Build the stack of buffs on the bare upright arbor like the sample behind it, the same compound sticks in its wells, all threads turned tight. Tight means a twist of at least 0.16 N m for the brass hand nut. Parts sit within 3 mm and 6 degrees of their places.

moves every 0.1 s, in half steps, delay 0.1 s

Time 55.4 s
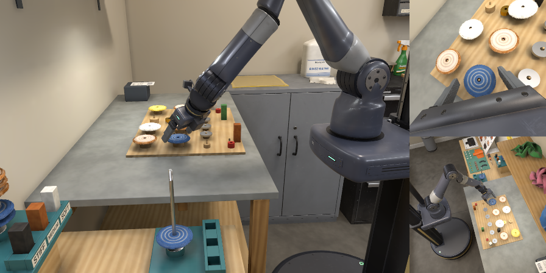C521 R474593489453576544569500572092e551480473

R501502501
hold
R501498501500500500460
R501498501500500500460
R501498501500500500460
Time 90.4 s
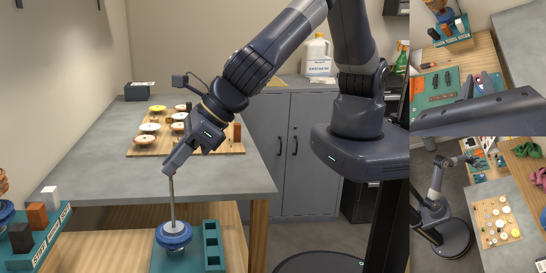C521 R480572388436577495492500600021e568480441

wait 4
R501496504
hold
hold
hold
R503518503
R503540503
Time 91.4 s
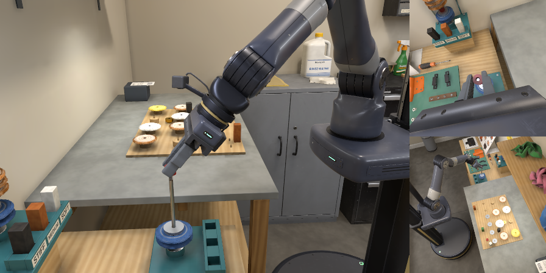C521 R480572388436577495492500600021e567481441

R501564501
R501578501
R501582501
R501578501
R501564501
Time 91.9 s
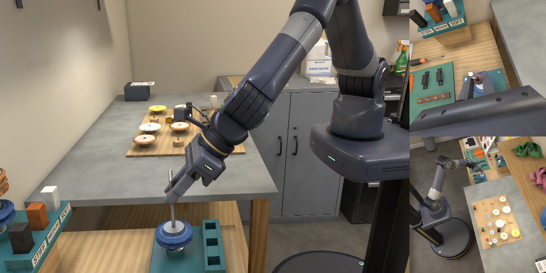C521 R480589388436577495492500600021e563488436

R500548500
R501532501
R501522501500498500513
hold
hold
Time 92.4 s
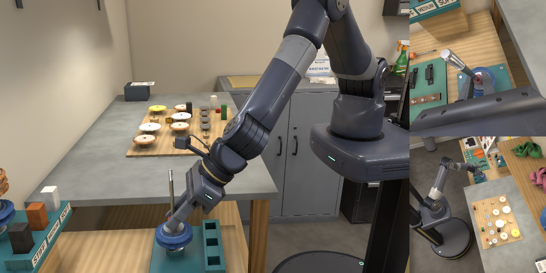C521 R479602388436577495491499600027e559495433

hold
R503498503
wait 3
R514482503499500501523
R529464508
R538454533500502500500
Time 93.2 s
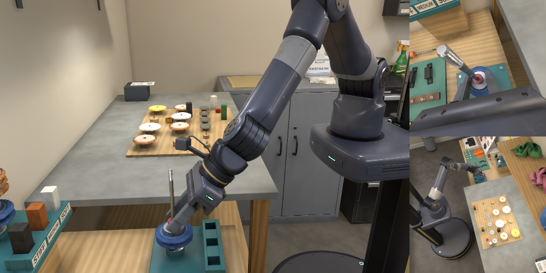C521 R481600388436576494491500600041e561492434

R536458562500506500500
R526466587499512499500
R519478600499518499500
R511486609500522500500
R511490612500524500500
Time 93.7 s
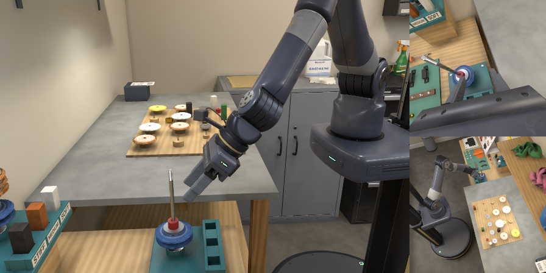C521 R488591408436577500501501600057e566479445

R510490614501526499500
R508490612501526499500
R508490615500526500500
R509490616501524501500
R510490614501524501500
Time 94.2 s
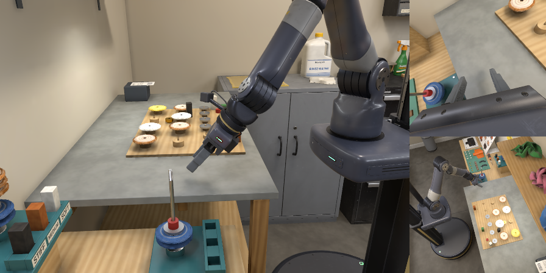C521 R490589438438577515524501597057e567473457

R508490612500526500500
R508492612500526500500
R510492614501526499500
R510490614501526499500
R508490612500524500500
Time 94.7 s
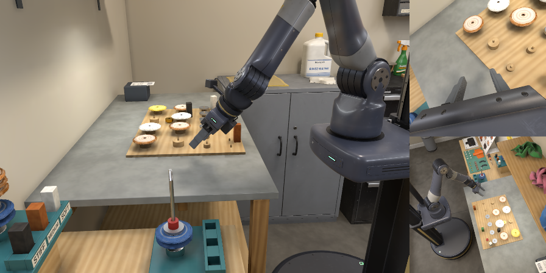C521 R492586468443577529546500589057e567469469

R511492612500524500500
R510490611501526501500
R511490609501526501500
R511492609500524500500
R511494607500524500500
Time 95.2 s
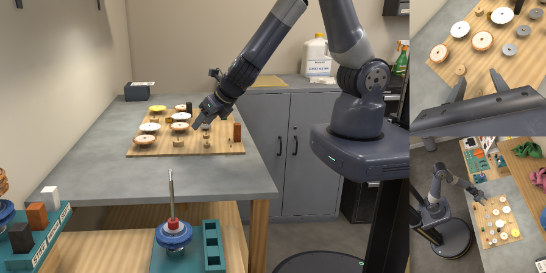C521 R494584495450576541563501577057e568467479

R507496599501522499500
R508500588501514499500
R507506578500508500500
R505512555
R503514533
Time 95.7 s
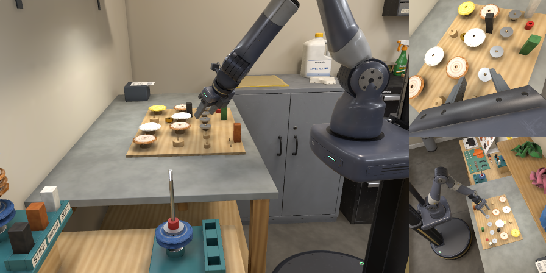C521 R496585523458577548575500566057e566468491

R502510514
hold
hold
hold
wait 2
R500500497
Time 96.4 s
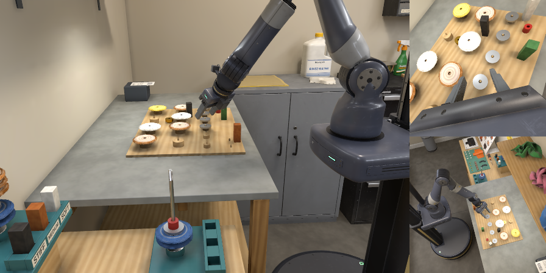C521 R496587525458577548575500566057e565469492

hold
hold
hold
R500514500
R500530500
R499534501
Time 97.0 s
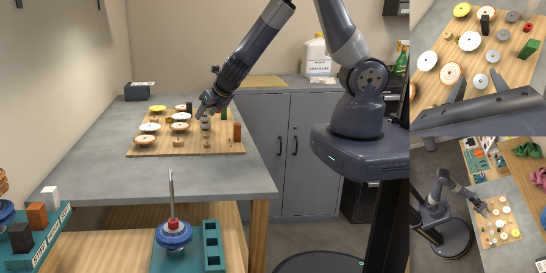C521 R496589525458577548575500566057e562471492

R499530501
R500524500
R501518499
R503510500
hold
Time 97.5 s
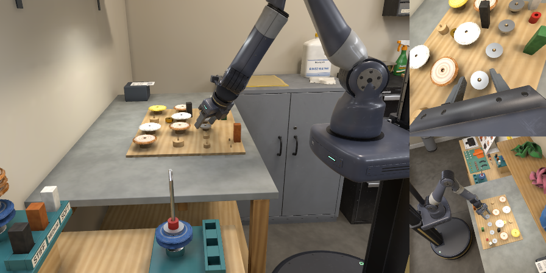C521 R495596525458577548575500566057e557474493

hold
R500498500500500500460
R500498500500500500460
R501498501500500500460
R501498501500500500460
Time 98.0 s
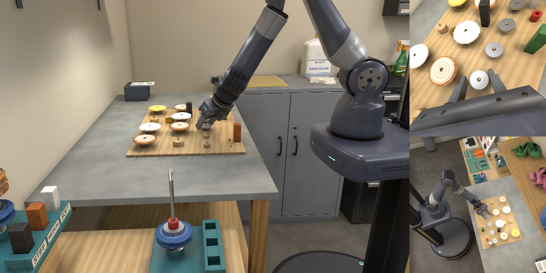C521 R496596525458577548575500566042e557474493

R500500500500500500490
R501500499500500500490
R501498499500500500490
hold
hold
hold
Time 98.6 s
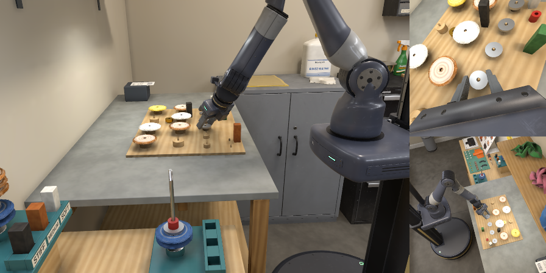C521 R496596525458577548575500566041e557474493

hold
R500484500
R500466497
R500448489
R498442474501496501500
R494442446501490501500
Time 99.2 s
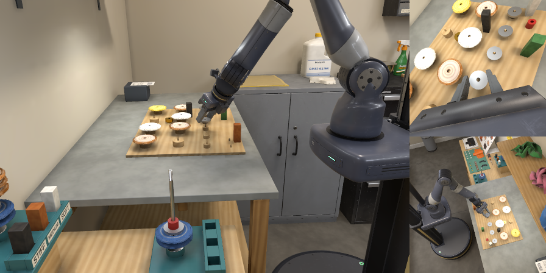C521 R495587522457577548574500567041e565469490

R491450419500484500500
R488460402500480500500
R487470398500478500500
R486478396500476500500
R486482393499476501500
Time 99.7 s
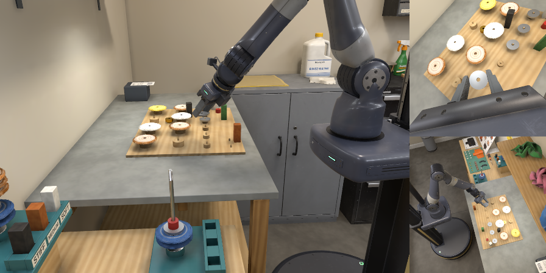C521 R492577497449576540561499579041e573464480

R486484393499476501500
R487486395499476499500
R487486395499476499500
R486486393499476501500
R487486395499476501500
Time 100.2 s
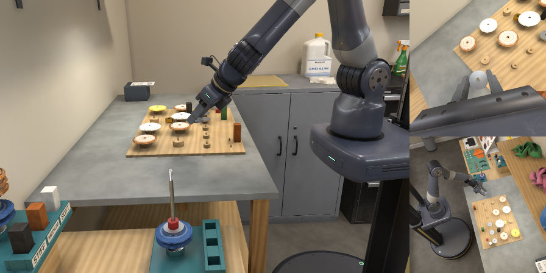C521 R488573467442576527542500591041e576464472

R486486393500476500500
R486486393500476500500
R487486395500476500500
R489486393499476501500
R489486393499476501500
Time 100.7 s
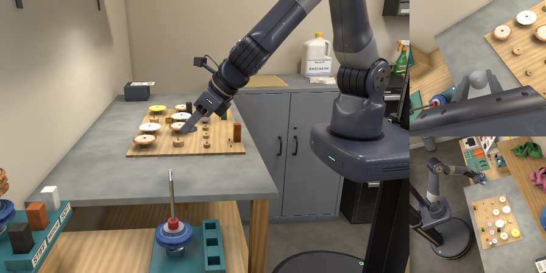C521 R485569438437576514521500598041e575466463

R489486393500476500500
R487484395499476499500
R489486396499476499500
R488488399499478501500
R490490403499480501500
